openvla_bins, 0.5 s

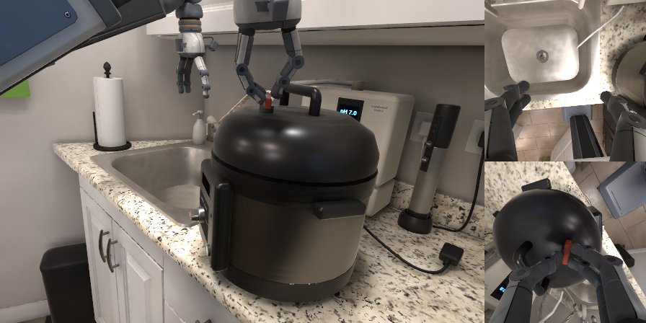R 41 -112 450, 7 86 50, -98 14 -11, 7, tips 0 -12 146, 12 15 147, -12 10 146. L -135 -201 812, 1 94 35, 59 28 -76, 108, tips 0 64 146, 12 -62 147, -12 -62 147. Camera 1286, 7 -95 -31

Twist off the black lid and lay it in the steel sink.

149 123 71 135 170 133 96 128 111 128 128 143 128 128 145 129 171 137 69 141 227 133 156 128 120 128 128 142 128 128 142 128
